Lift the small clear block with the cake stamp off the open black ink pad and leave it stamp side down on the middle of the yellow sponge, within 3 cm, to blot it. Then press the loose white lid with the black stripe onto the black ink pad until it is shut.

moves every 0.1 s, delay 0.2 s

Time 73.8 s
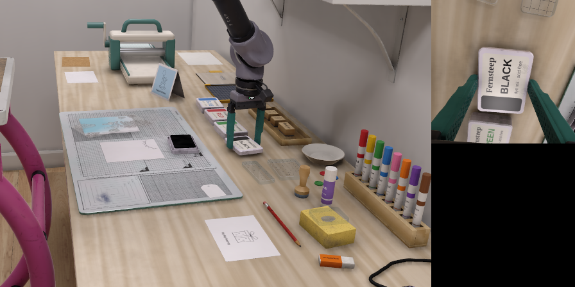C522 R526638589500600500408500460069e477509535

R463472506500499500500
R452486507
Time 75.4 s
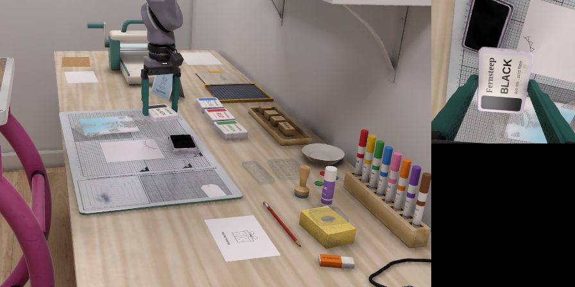C522 R471624597500600500410500456069e454478548

R525499484500512500500
R529499482500514500500
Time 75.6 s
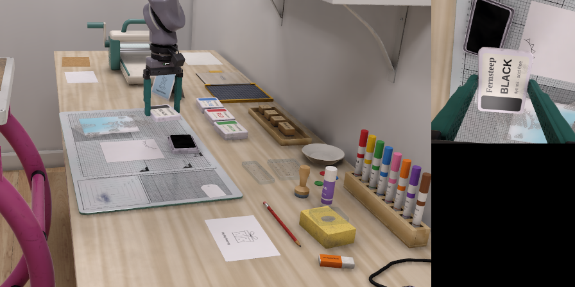C522 R474624594500600500408500461069e455478546

R525499484500512500500
R517499488500509500500
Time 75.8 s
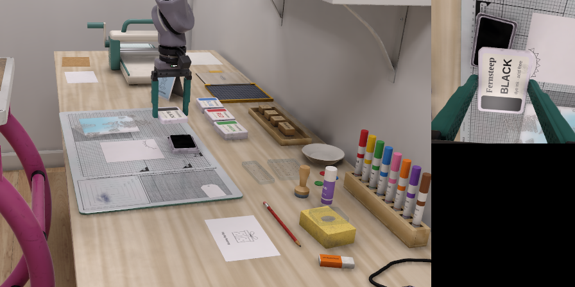C522 R481624591500600500404500471069e458479543

R509498493
hold
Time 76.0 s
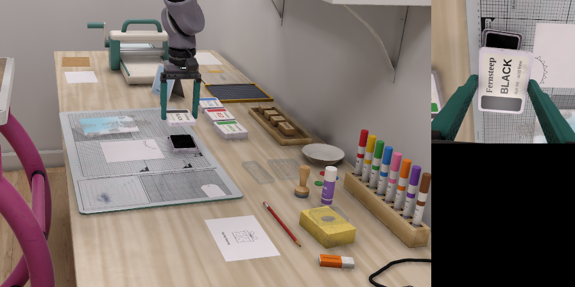C522 R485624588500600500402500478069e460480541

hold
hold
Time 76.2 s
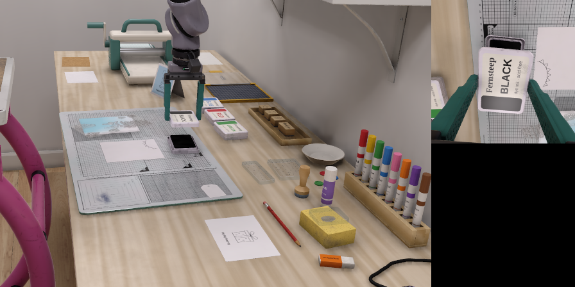C522 R486624587500600500402500479069e460479540

R500505497
R500513494
R500519493
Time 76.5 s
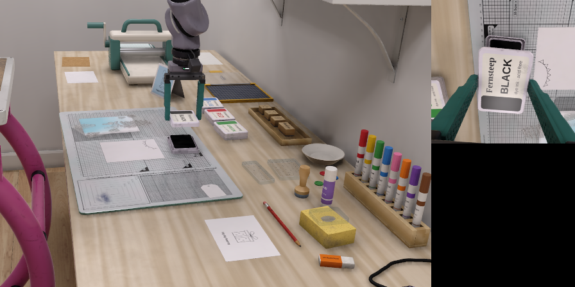C522 R486624587500600500402500479069e460480541

R500521495501501500500
R500519497
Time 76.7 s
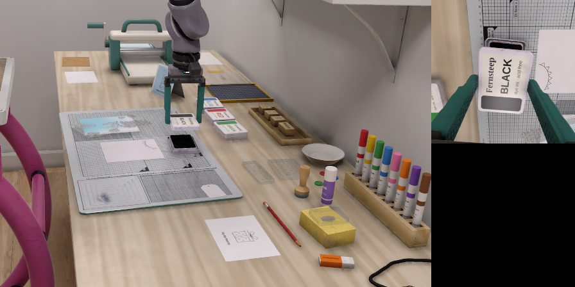C522 R486628586500600500402500479069e462483541

R499514499
R499510500
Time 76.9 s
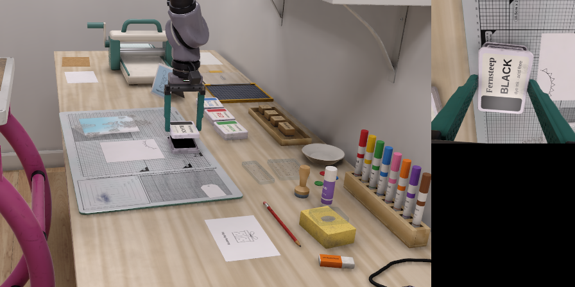C522 R486633585499600501402500479069e463486542

R499508500
R499509499
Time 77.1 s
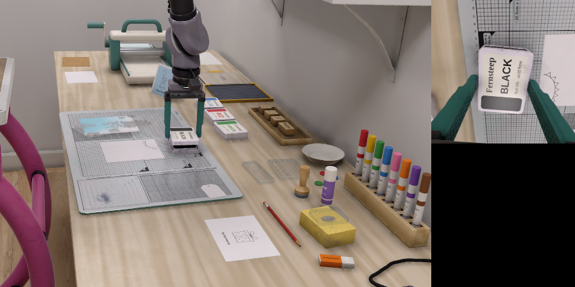C522 R486636585500600501402500479069e464488543

R499509500
R499509500
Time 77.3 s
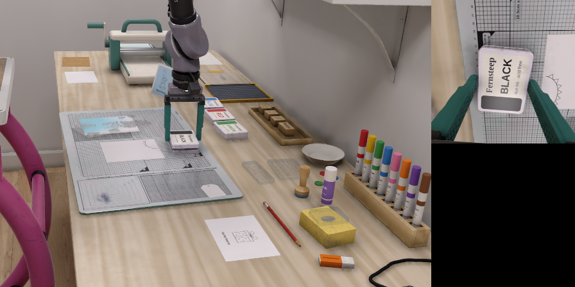C522 R486638585500600501402500479069e464489544

R499512500
hold
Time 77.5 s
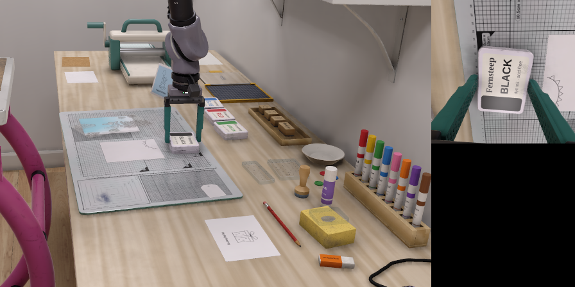C522 R486639585500600500402500480069e464490544

hold
R499505499
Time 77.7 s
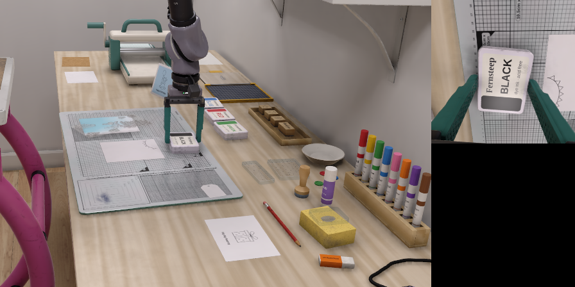C522 R486639585500600501402500480070e464490544

R499500499
R499499499
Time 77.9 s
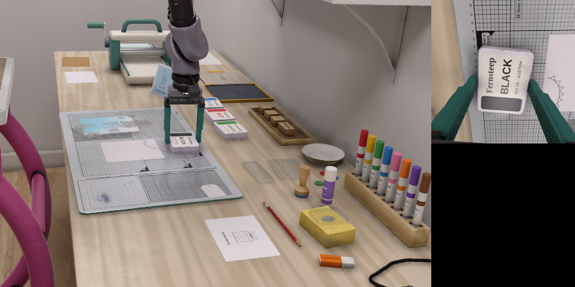C522 R486639585500600501402500479069e464490544

hold
hold
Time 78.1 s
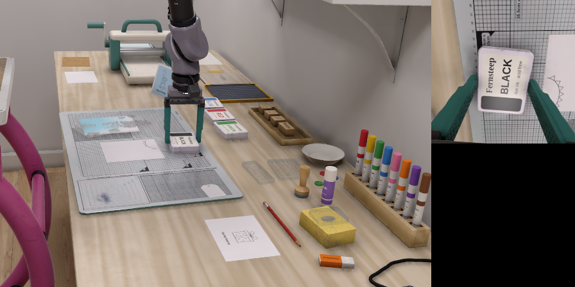C522 R486639585499600501402500480069e464490544

R499499500500500500511
hold
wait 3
